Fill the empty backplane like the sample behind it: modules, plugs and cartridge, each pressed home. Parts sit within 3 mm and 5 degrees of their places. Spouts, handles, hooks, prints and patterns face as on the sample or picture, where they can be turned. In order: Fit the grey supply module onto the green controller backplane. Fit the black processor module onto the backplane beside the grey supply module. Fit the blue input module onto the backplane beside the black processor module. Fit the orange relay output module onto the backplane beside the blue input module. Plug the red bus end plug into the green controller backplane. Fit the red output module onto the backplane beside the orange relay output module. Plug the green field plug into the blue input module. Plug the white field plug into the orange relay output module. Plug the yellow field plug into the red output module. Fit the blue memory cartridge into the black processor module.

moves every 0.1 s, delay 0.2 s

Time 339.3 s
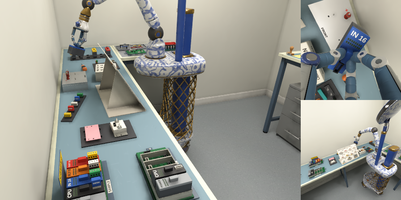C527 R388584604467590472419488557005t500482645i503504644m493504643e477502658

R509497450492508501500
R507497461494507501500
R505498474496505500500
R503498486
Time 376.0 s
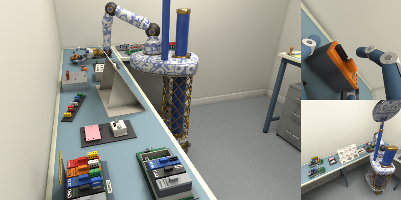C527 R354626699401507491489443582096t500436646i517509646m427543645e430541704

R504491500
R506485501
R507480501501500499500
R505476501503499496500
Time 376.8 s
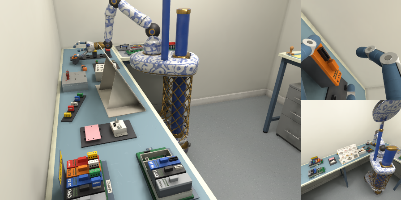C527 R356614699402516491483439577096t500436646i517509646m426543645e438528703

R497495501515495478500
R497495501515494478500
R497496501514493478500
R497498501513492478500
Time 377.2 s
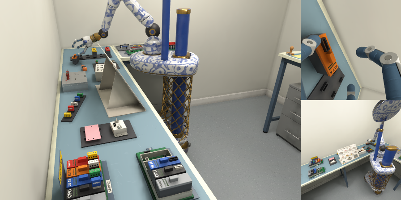C527 R355613700412547491457433560096t500436646i517509646m426543645e451514699

R497500503513491477500
R497500504513491478500
R496498505511491480500e494516547
R496498503509490480500e487522537
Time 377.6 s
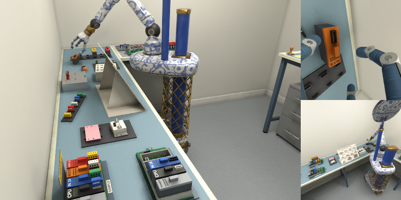C527 R354613700434575494430441539096t500436646i517509646m426543645e456511705

R497501500508488478500e480527524
R496502500507487477500
R496503500506487478500
R496504501505486478500
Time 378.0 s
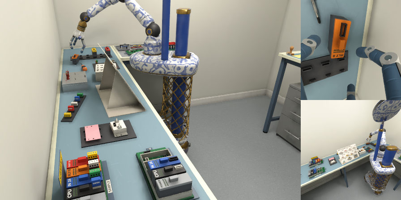C527 R353613702461592497410462519096t500436646i517509646m426543645e451520721

R496504500505486478500
R496505501504489481500
R497506501502492485500
R499504501501495491500
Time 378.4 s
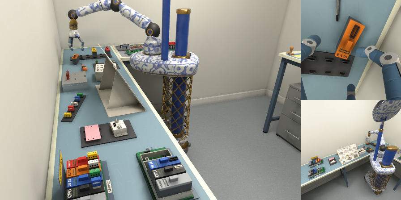C527 R352615702493600499400493497096t500436646i517509646m426543645e437536719

R500501500
hold
hold
Rt500508500i504503500m503498501
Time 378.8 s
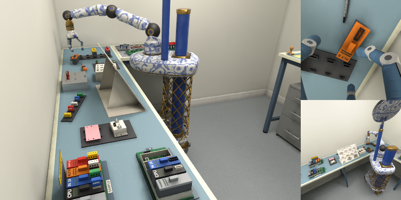C527 R351616702504600500401504491096t500436646i517509646m426543645e429547713

Rt500527500m508495502
Rt500524501m519489506
Rt500521500m519489505
Rt500517500m519489504
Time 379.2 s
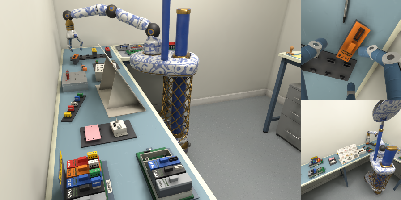C527 R351616702504600500400504491083t500454647i520512646m432540646e429546712

Rm519489502
Rm519489500
Rm519489499
Rm516490497
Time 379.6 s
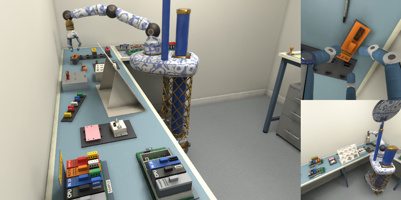C527 R351616703504600500400504491052t500474647i521512646m456526652e429546712

Rm512492497
Rm509495496
hold
R500501500t500501499
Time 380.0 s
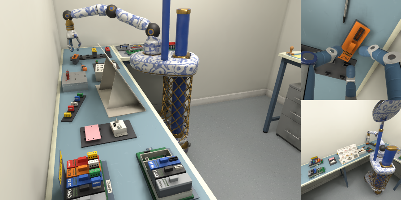C527 R351616703504600500400504491036t500475647i521512646m475514649e430546713

R499506500m501499500
R497512500t500501500
R497517501
R498519500
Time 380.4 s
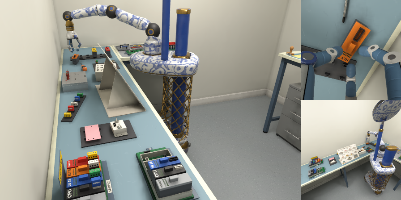C527 R351618703504600500400504491033t500476646i521512646m479512647e429547712

R499515500
R500511500
R500506500
hold
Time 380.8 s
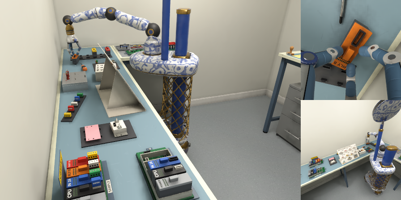C527 R350625703504600500400504491032t500476647i521512646m479512647e428551712

hold
Rt500505500i496498500m504498500
hold
Rt500506500i496498500m504498500
Rt500506500i496498500m504497500
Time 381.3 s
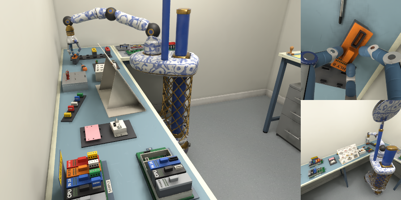C527 R350626703504600501400504491030t500477647i520512646m480512647e428551713

Rt500501500i496498500m504497500
Ri496497500m504497500
Ri501500500m505498500
Rm505498500
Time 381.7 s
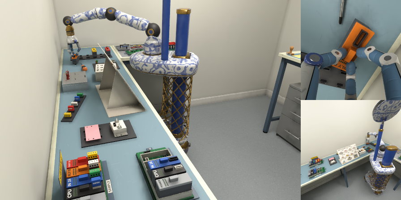C527 R350626703504600500400504491019t500483647i516510647m485509647e428551713

Rm505498500
Rt500507497i492495497m507496496
Rt500519490i478487487m519489486
Rt500528484i469482476m528482475
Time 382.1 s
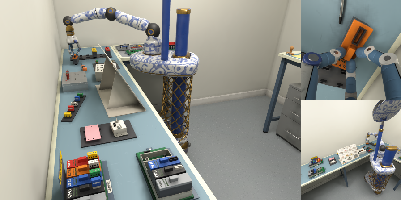C527 R350626703504600500400504491018t500481647i516509647m489507647e428551713

R500494500t500522487i480487485m521483482
R501484500t500520489i485488489m516484486
R501472500500500501500
R501460499m515483487
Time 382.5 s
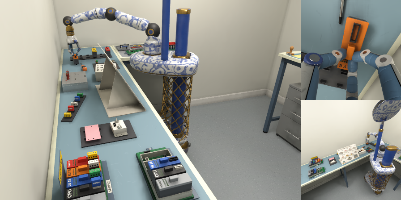C527 R350626703504600500400504491006t500485646i507506643m495507644e428551712

R501449497500499502500t500523486i482486485m517481483
R501441495500498503500t500525484i480484482m520480480
R502436492499497505500t500528482i477482479m523478476
R503436488499496508500e516472498
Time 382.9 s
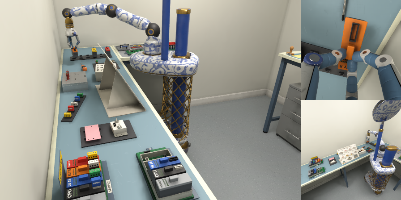C527 R350609702502600500400502491006t500485646i507506643m494506644e430544711

R504438483499495512500m522478477
R504440479499494516500t500527482
R505445475500492518500
R505453473500492519500
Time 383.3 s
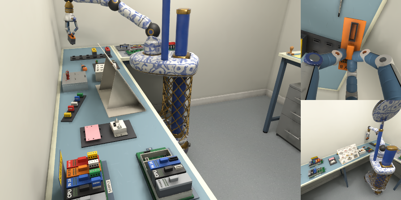C527 R351581697489599499402489485005t500485646i507506643m495505644e437531710

R505463474500492519500i478482479m521478478
R504473477500493518500t500528481i477482479
R503482481500495514500t500528482m520480479
R502489487500496510500
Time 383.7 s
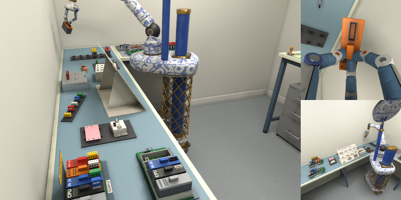C527 R352561685462592497411462473004t500485645i507506643m495504643e453514710

R501495493500498505500
R501497498500499502500t500527482i478481479m520480480
Re500501503
R500499500
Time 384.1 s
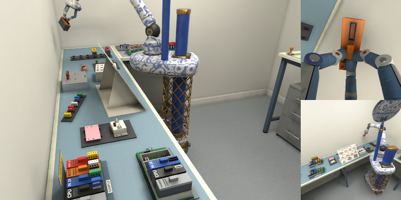C527 R352555679448585495420449468004t500485645i507506643m495503643e462508709

hold
Rm519481481
B498501502
Ri479480480 B492504507
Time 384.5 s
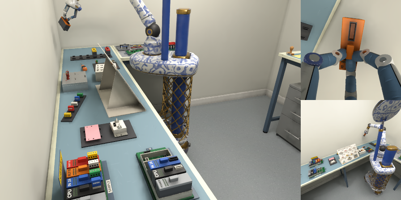C527 R352555679447585494421448468004t500485645i507505643m495503643e462508710

B484509513
B476513520
Rm518481482 B469516526
B463519531
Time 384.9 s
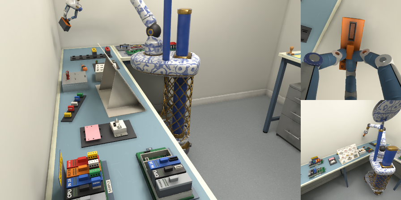C527 R355555673448585493421449466004t500485645i507505643m495503643e464508706

B460521534
B458522536
Rt500528481i480480480m517481483 B458521536
B460520534
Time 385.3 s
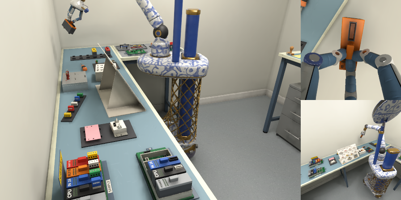C527 R371555647448585488425449459004t500485645i507505643m495503643e477508690

B464519531
B469517526
Ri480479480m517482484 B475513521
B483509515
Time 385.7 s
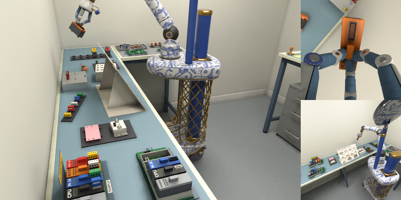C527 R393555619450585483429448451004t500485645i507505643m494502643e493508673

B491504508
B498503502
Ri481478480m516483485 B501505501
B502511503
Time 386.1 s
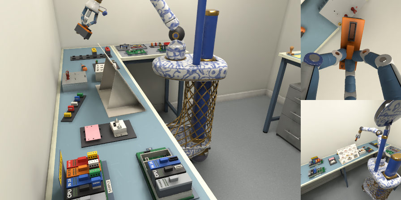C527 R403555607451585481432448448004t500485645i507505643m494502643e501508666

B501517505
B502523507
B502527508
B503532510
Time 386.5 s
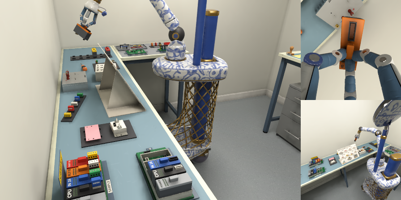C527 R403555601451585480432448447004t500485645i508505643m494502643e500508661

Ri482477479m515484485 B503536511
B503540512
B503544513
Rt500529480m515484486 B504548514
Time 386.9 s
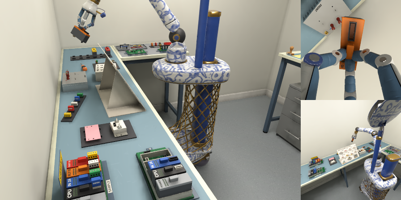C527 R404555583451585479434448445004t500485645i508505643m494501643e500508645

B504550515
Ri482476479m514485487 B504552516
B504554517
B504555517
